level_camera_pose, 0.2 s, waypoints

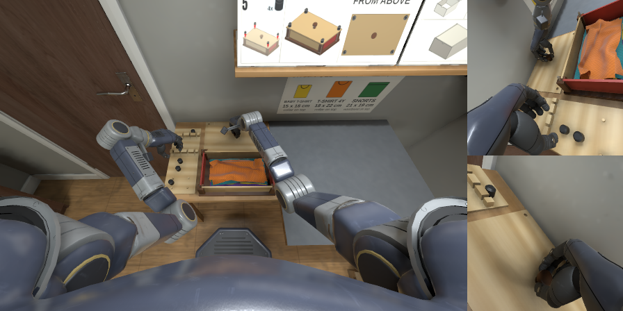R 9 693 526, 1 100 0, -40 0 92, 21, tips 15 29 124, 21 63 125, 4 66 125, -13 59 122, -28 61 109. L -248 597 359, 0 100 0, -72 0 -70, 40, tips 15 -20 125, 21 -74 125, 4 -74 125, -13 -75 122, -28 -77 109. Base. Head 0 60. Camera 724, 0 87 50, 100 0 0
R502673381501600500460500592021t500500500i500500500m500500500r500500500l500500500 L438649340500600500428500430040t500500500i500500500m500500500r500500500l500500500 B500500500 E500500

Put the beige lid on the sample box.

R502673381501600500461500592006t502522492i499486495m501491497
